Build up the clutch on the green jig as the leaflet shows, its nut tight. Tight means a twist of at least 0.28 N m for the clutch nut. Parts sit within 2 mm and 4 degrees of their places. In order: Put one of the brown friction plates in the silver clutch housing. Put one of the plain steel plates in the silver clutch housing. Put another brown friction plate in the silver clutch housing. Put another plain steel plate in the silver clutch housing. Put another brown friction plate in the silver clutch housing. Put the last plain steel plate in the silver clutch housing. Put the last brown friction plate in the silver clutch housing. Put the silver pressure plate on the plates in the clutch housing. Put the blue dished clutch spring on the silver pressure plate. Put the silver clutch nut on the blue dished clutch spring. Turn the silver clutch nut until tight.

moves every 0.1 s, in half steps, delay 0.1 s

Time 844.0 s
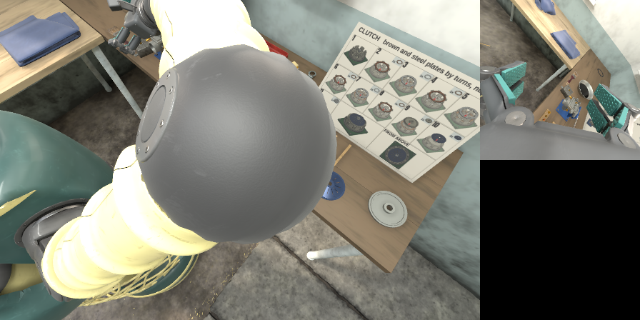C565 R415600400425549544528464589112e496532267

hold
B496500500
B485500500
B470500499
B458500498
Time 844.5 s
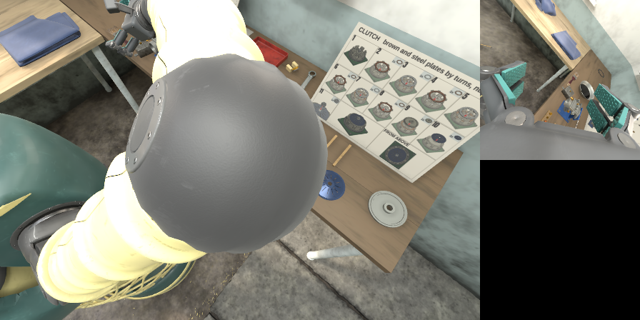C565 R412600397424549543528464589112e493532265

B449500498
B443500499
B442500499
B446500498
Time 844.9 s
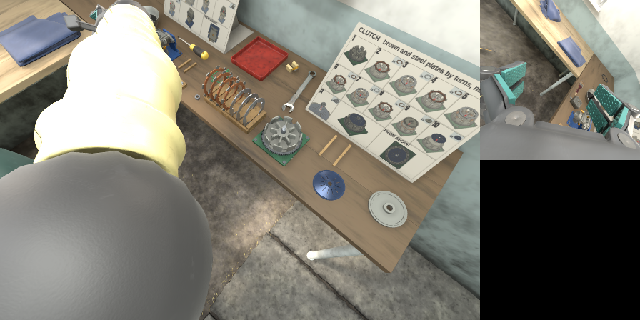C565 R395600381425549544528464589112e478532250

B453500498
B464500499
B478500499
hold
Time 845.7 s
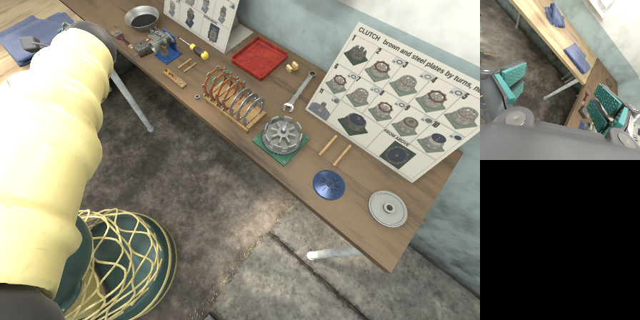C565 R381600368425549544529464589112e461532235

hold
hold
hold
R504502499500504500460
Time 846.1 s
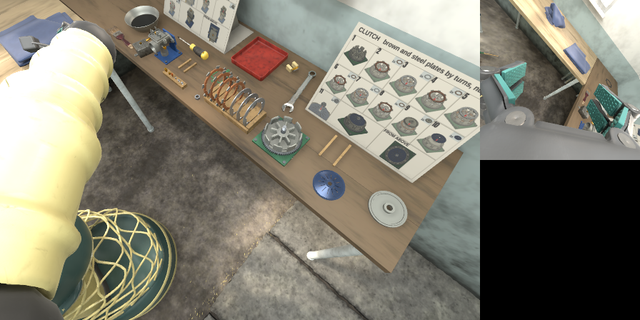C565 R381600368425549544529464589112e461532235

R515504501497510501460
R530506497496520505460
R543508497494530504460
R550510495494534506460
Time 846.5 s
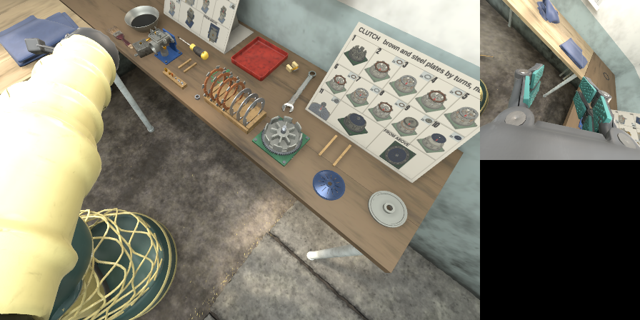C565 R386601368429548552539466586063e461531232

R549508497494536506460
R551512498492536506484
R554510497492536504500
R552512496494536504500
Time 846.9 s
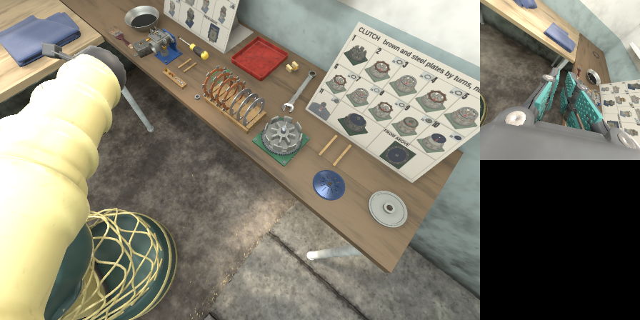C565 R398603367443548566562473574014e460529222

R552510496494536506500
R552512496492536506500
R551510498492536506500
R551510498492536504500
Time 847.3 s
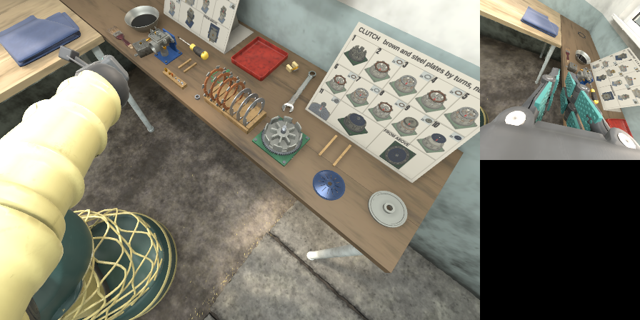C565 R410605366460550577581480555014e456527216

R554512497492536504500
R552510496494538506500
R552510496494538506500
R552512496492536504500
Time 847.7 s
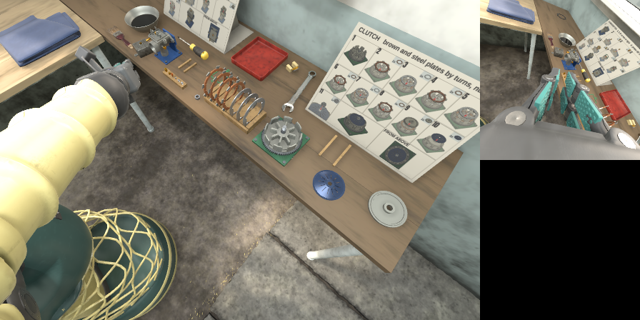C565 R421608365479552583594487532014e450522212

R551512498492536504500
R551512498492536506500
R552512496492536506500
R552510496492536506500
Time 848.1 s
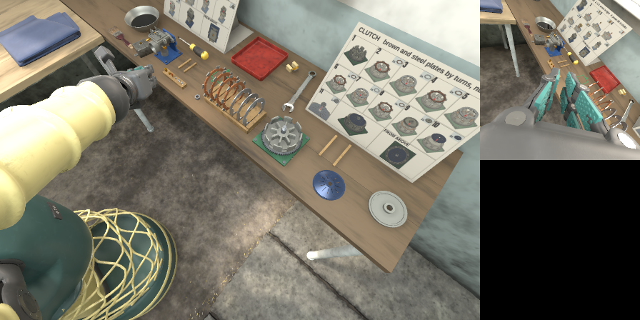C565 R433611364499556583599492507014e442517213

R552510496492538504500
R552512496492538504500
R552512496492536506500
R552510496494536506500e413466553
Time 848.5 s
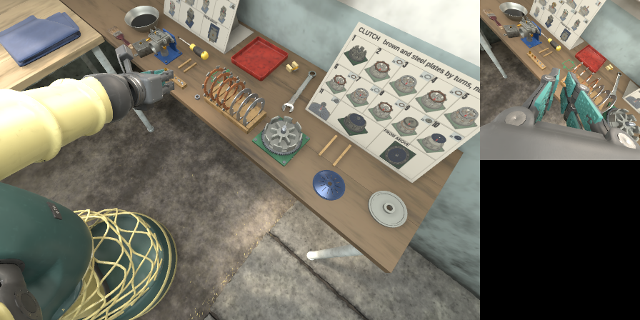C565 R445613363518561577598496480014e429510219

R552510496494536504500e405468563
R552512496492536506500e400472572
R551512498492538506500e410480574
R552516501492538504500e429490575
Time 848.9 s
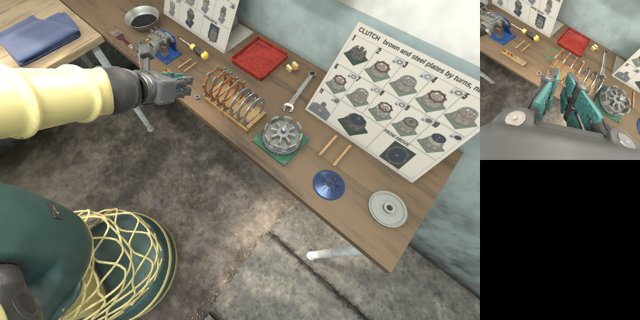C565 R457616362534566567589500455014e411504231

R554524501492536504500e474502565
R551538506494528504500e541516541
R545548511494522504500e585528524
R532542513497512501500e586530514
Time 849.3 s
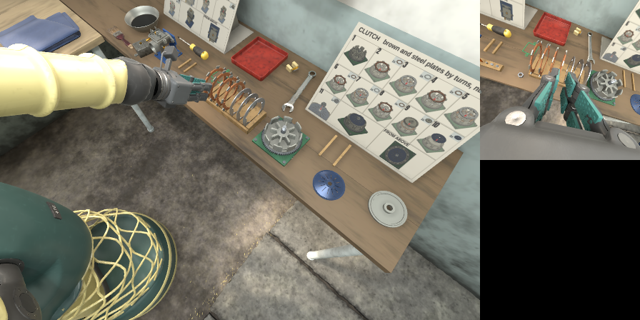C565 R468622362546570554576500435014e408504243

R515530513500504500500e555520512
R506516508e523510512
R501508504e508504507
Re501502503
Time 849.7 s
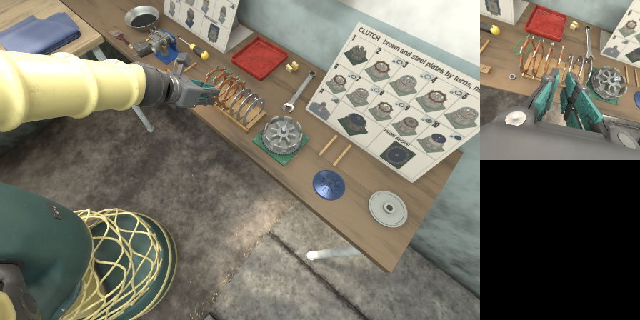C565 R472628364548571552573500432014e420509246

R500500500
hold
hold
hold
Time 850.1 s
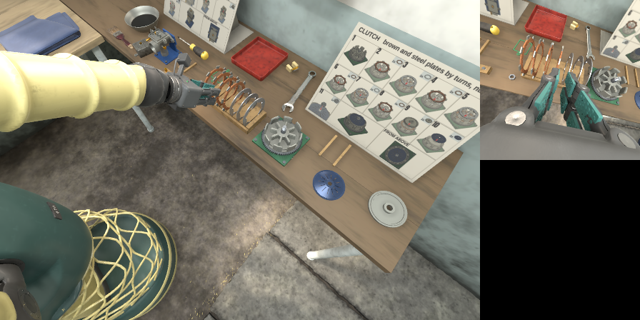C565 R472628364548571552573500432014e421509247

hold
hold
hold
hold
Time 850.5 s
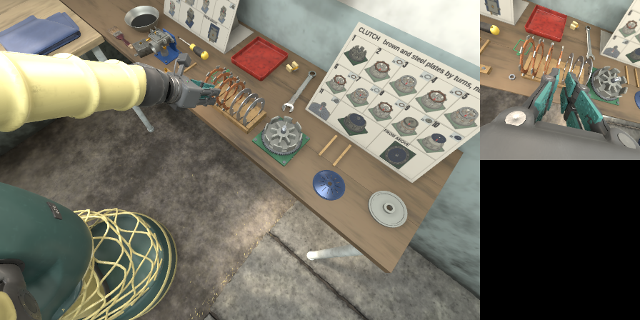C565 R472628364548571552573500432014e421509247

R500506506
R504514514
R508524521
R510530527
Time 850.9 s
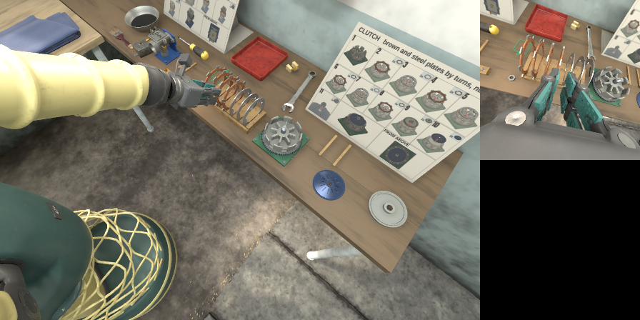C565 R472631366548571552573500432014e422510248

R515530526
R517530525
R519532525499500497500
R520532523
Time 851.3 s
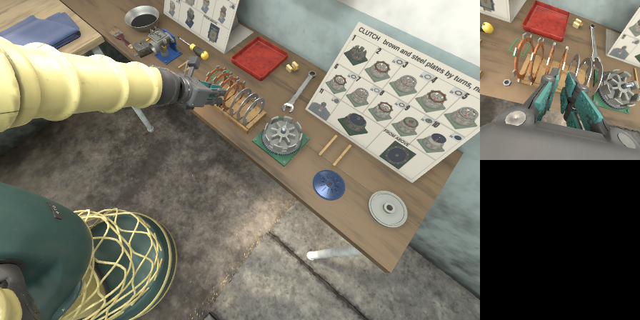C565 R476637372548571552573500432014e428514255

R518528521500500500500
R516524516
R511514512
R504506508
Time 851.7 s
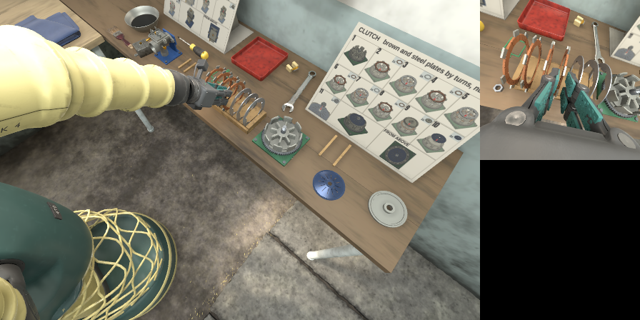C565 R480643376548571551573500432014e434519261

R501500503
hold
R501500498500500500486
hold
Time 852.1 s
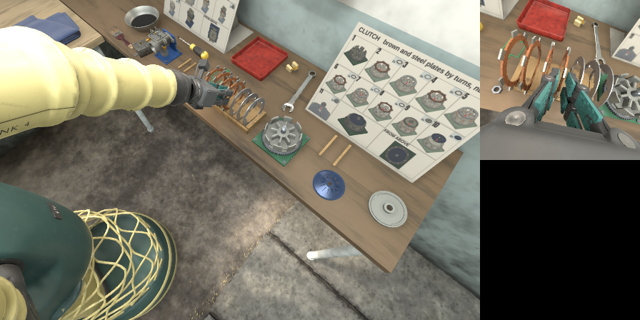C565 R480644377548571551573500432014e435520262

hold
hold
hold
hold
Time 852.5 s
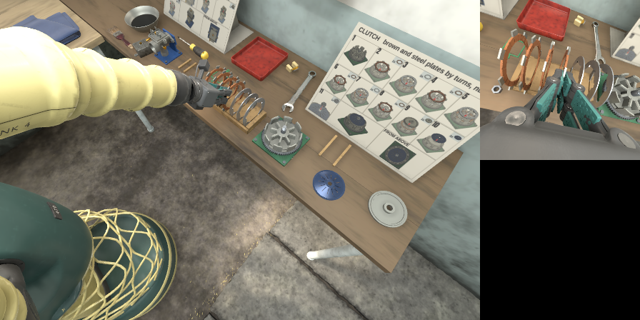C565 R480644377548571551573500432003e435520262

R499492502
R499482502
R498462499e464478494
R495444496499498497500e444468490
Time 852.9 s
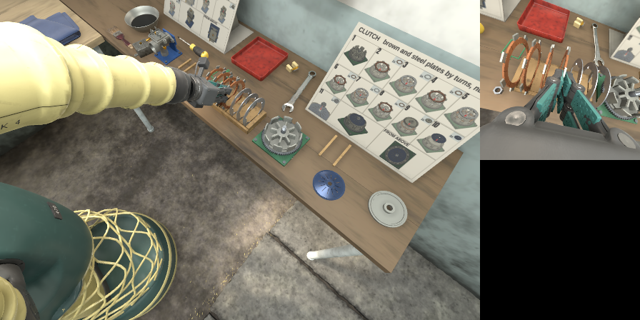C565 R480641377548571551573500432003e433519262

R484426491494496492500e423460483
R475414485489494484500e422460470
R469408479485494480500e434464457
R468410475482492477500e447468451
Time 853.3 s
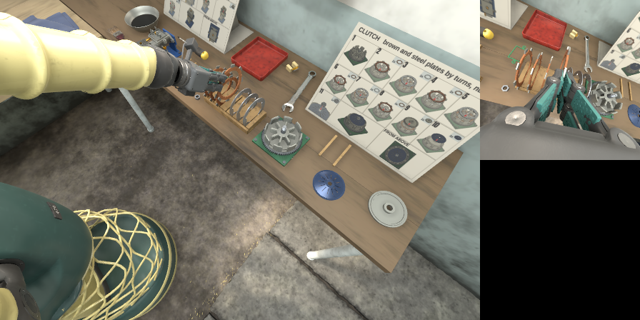C565 R476624374552569549575490435003e419511257

R485426468478488472500e451474458
R507448460472486463500
R537482458469484460500
R561512457469484460500
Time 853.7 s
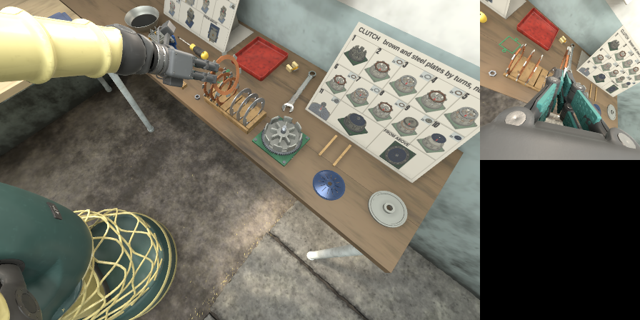C565 R475610367564564543575461446003e407505249

R573532457470484458500
R574534455470484458500
R571532456470486458500
R574534455470486458500
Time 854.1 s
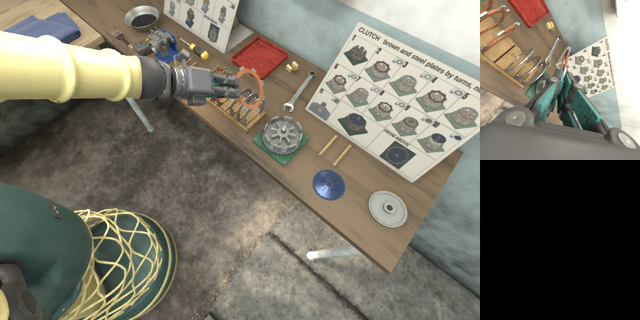C565 R491616357577552538563429468003e403506256

R571542458469484460500
R566546461471484461500
R557554468476486465500
R548564476478488470500
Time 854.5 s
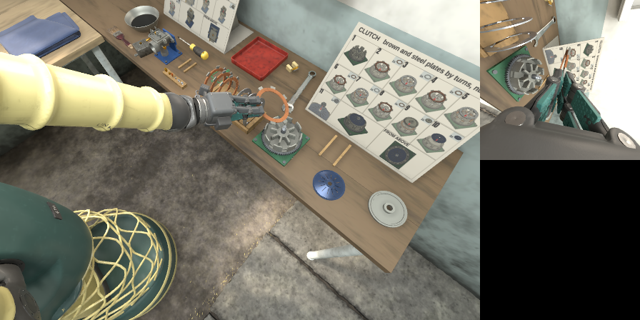C565 R506625348585536538541409493003e412510262

R537568483483492475500
R525566489487494481500e542542556
R517554493490496486500
R513542494492496491500
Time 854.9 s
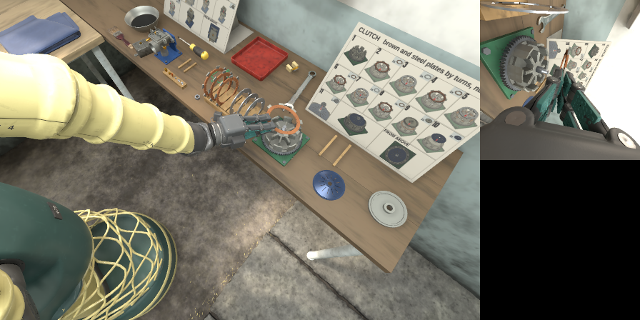C565 R513640345588526539526404506003e425519273

R508526496496498494500
R505514497497498497500
hold
hold
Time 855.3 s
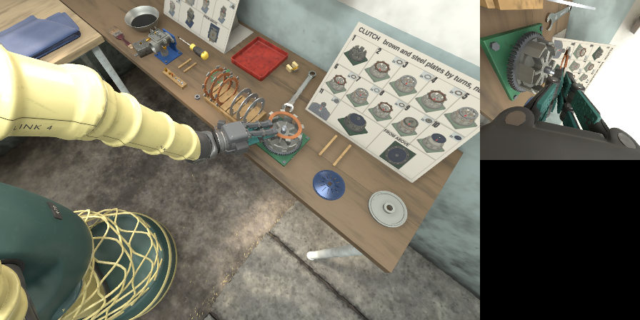C565 R515645344588524540522403510003e429524278

hold
hold
hold
hold
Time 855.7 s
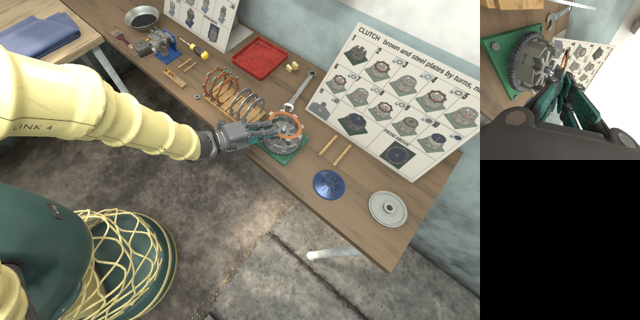C565 R515645344588524540522403510003e429524278

hold
hold
hold
R500508500
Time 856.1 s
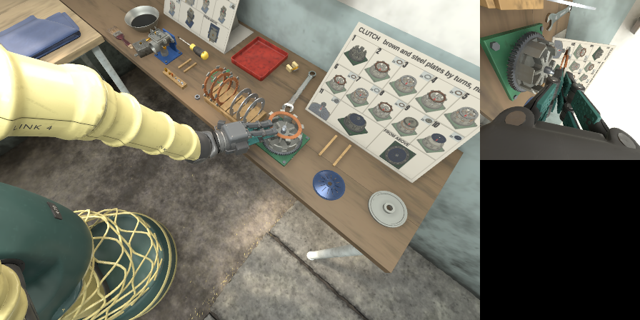C565 R515645344588524540522403510003e429524278

R501516498
R501524498503500499500
R500526500
R500524500
